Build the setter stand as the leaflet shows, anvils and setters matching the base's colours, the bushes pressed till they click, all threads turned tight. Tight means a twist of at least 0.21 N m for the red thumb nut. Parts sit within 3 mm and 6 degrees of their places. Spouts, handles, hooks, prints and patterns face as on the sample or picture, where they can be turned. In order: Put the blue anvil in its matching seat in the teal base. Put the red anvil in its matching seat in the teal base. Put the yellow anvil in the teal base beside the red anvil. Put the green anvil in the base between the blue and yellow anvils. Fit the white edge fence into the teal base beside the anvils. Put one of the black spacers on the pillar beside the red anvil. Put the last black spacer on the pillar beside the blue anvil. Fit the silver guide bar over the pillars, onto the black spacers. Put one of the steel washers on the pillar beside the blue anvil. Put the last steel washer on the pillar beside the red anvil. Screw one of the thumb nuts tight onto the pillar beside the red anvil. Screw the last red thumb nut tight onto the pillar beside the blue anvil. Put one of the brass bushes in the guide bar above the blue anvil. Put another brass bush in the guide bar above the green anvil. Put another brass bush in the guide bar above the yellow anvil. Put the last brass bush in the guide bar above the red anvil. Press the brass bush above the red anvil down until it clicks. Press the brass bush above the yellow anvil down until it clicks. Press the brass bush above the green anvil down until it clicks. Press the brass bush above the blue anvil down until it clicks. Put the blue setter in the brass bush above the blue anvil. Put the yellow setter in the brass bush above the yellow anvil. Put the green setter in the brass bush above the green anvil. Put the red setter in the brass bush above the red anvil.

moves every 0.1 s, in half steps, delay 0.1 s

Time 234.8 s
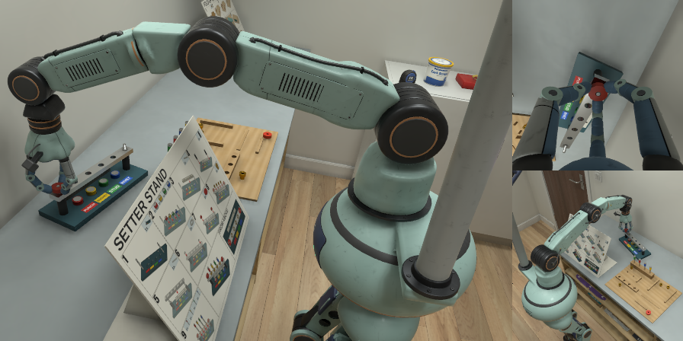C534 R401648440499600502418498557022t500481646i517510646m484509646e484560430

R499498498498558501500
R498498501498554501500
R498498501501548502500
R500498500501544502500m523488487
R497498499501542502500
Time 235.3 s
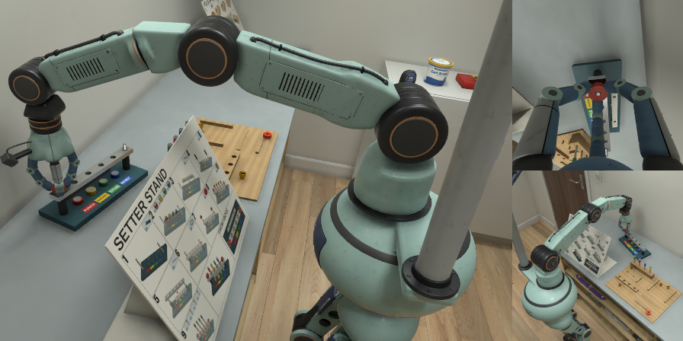C534 R401648440498600501457498590022t500481646i518509646m484509646e484560430

R498498501500542500500t500515493i480490489m519489489
R498498501498542501500t500513494i483492491m517490491
R498498501499542503500t500515493i480491489m519489489
R498498501501542502500t500517492i478490487m521488487
R498498501501542502500i477489487m522487487
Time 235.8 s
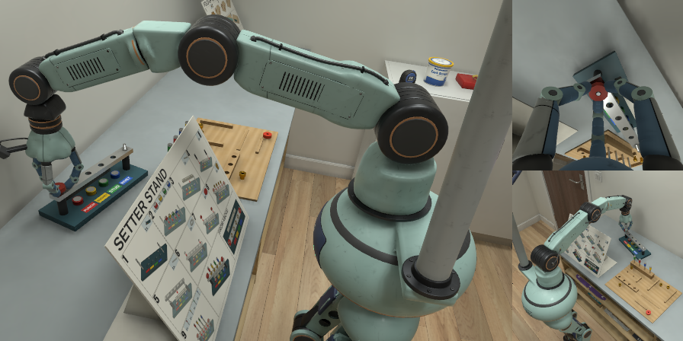C534 R401648440498600501496499600023t500481646i518509646m484510646e485559430

R498498501501540502500
R498498501500540500500
R498498501500538500500
R498498501501528502500i475490486m520486487
R499498503501518502500
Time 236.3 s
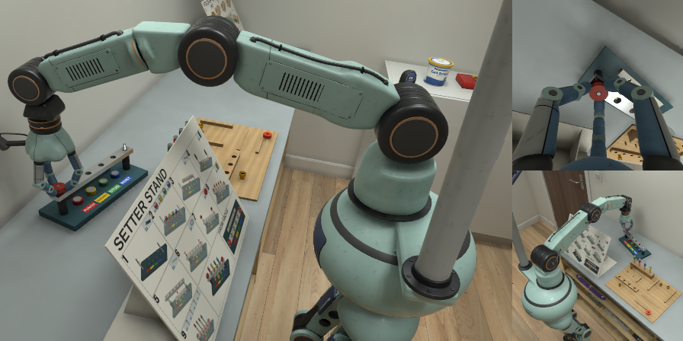C534 R401648439499600501530499595023t500481646i519508646m486512646e484560430

Ri474493486m519483487
R499498503500504500500
Ri474494486m518482487
hold
hold
R499498503500516500500i474495486m518481487
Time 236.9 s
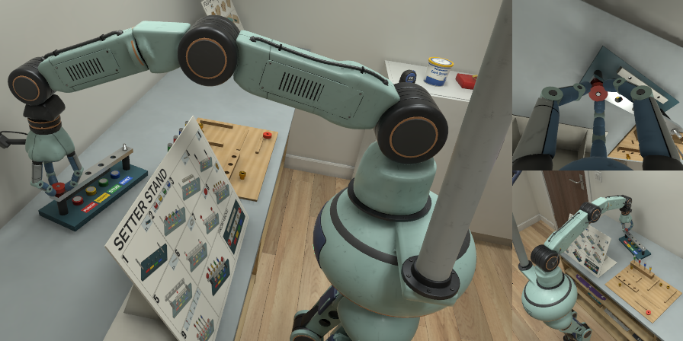C534 R401648439498600501538499592022t500481646i519507646m486512646e485560430

R499498503500530500500
R500498500501536502500t501518491i474497486m518480486
R500498500501536502500
R500498500500536500500
R501498502498536501500
